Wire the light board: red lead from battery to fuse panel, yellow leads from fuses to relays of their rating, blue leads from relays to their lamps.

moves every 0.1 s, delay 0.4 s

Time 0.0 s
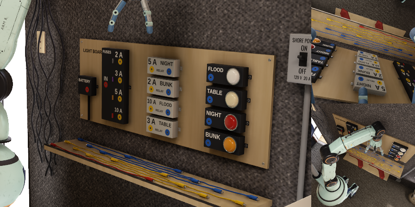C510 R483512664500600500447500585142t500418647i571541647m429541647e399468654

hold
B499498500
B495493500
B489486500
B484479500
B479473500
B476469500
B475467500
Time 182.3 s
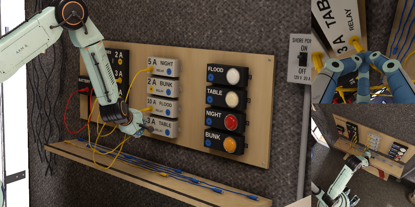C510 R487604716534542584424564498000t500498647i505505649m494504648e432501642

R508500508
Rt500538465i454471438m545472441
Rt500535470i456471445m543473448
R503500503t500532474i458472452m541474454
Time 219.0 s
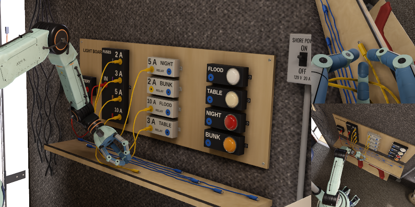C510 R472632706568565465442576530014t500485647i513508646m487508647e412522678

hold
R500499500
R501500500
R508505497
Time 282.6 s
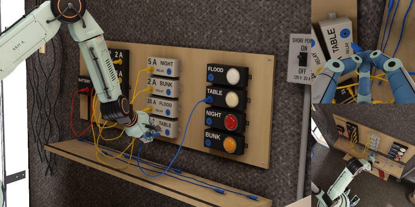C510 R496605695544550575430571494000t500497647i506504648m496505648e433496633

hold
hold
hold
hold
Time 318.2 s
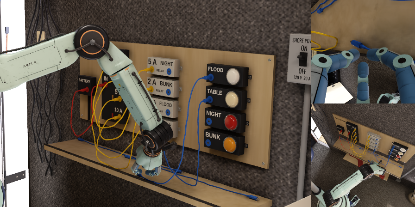C510 R491633680483567573498574432014t500485646i513508646m487508646e452522625

R499511507
R500510503
R501508502
R504505504
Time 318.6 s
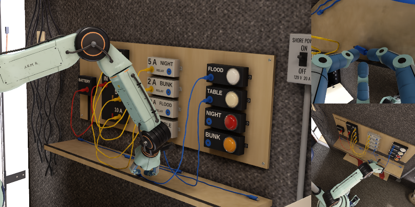C510 R490635687483567573498574432014t500485646i513508646m487508646e452523629

R507503507m500503501
R509502508i502502502
R508501507m500504501
R505500499m500503501
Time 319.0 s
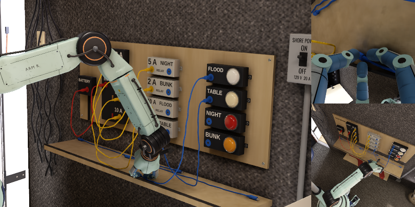C510 R490639689483567573498574432013t500485646i512507646m487505646e452527630

R502499491i504503503
R501499491i504504502m501502501
Ri503504502
hold
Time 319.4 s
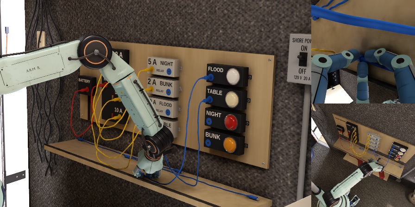C510 R493639692483567573498574432012t500485646i511506645m487507646e453529631

hold
Ri502504501
hold
hold
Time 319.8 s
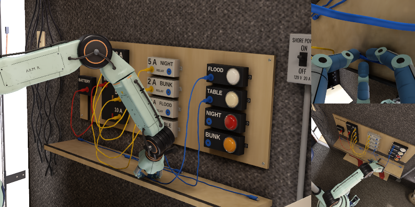C510 R493639689483567573498574432014t500485646i513506647m487508647e453529630

Rm500500499
R500502499t500504500i496499500m505496499
R500503500
R500504500t500504500i495499500
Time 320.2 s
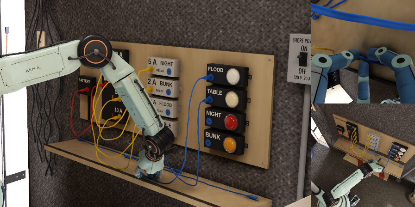C510 R493639689483567573498574432014t500485646i513507647m487508647e453529630

R500505500t500504500i495499500m504497500
R500505500t500504500m505498500
Rt500504500i496500501
Rt500505500i495501501m507500500
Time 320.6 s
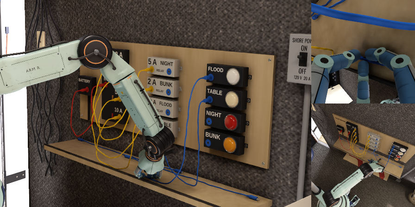C510 R493639689483567573498574432008t500488646i511505646m490506647e453529630

Rt500506499i495500500m507499499
Rt500507499i494500500m508498499
Rt500509498i493499499
R499500502t500506497i495501498m507499497
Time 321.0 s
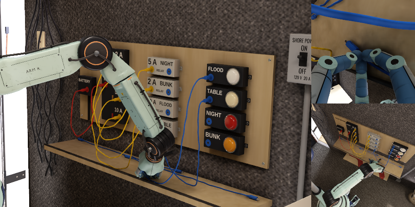C510 R493640689483567573498574432001t500490647i508501646m492501647e454530630

R499494502t500511495i489498495m513496494
R500486499t500512494i487496493m515494492
R501476493i487494493
R502478492
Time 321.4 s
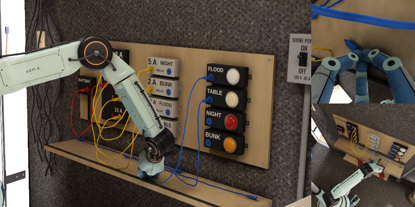C510 R493640689483566573498574432000t500491649i507500648m492501649e454530630

R501488495
hold
hold
hold
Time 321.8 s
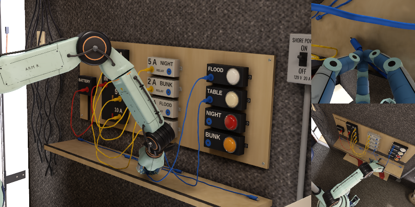C510 R493634688483567573498574432000t500493648i507503649m493503650e452525629

hold
hold
hold
hold
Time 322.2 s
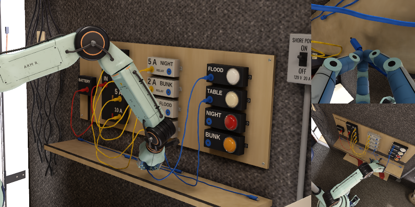C510 R494631686483567573498574432000t500493648i507503649m493503650e451522628

hold
hold
hold
hold
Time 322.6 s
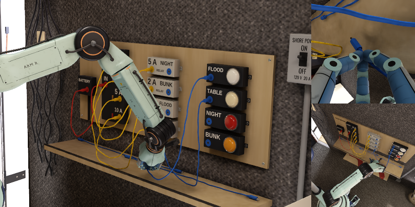C510 R494631686483567573498574432000t500493648i507503649m493503650e452523628

hold
hold
hold
hold
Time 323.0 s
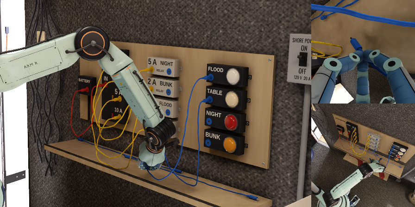C510 R494631686483567573498574432000t500493648i507503649m493503650e452523628

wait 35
R485493492500505501500t500514492i482491489m519490488
R471485484502510502500t500527482i467482473m534481471
R466473481503514502500t500538468i456476450m545474447
R469464483504518503500t500542461i453474437m548473434
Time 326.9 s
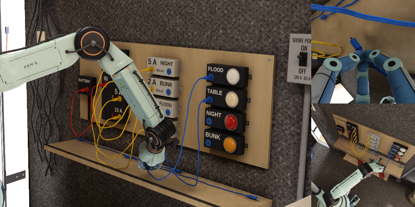C510 R494631686483567573498574432000t500493648i507503649m493503650e452523628

R475456486505521504500
R482452491505522505500
R492449499506524505500
R502449507506525505500
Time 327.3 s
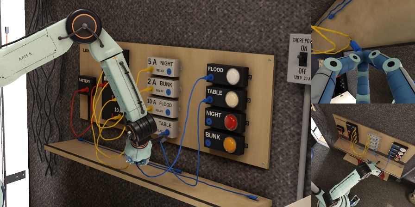C510 R483623680494564577485576436000t500495647i505502648m495503649e446511625

R515455517505524505500
R524463524505522504500
R529475528505519503500
R530485529504516503500t500540463
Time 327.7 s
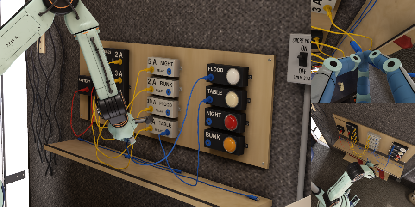C510 R478602677518558580460578452000t500496647i505503648m495503649e431490621

R526492526503511502500
R520496520502507501500
R511499511501504500500
hold
